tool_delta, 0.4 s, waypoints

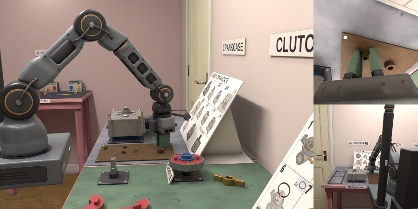R 15 339 1075, 0 100 0, 48 0 -88, 19. Base. Camera 354, 0 17 98, 100 2 0

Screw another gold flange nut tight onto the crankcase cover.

R500500498500500500487 B500500500
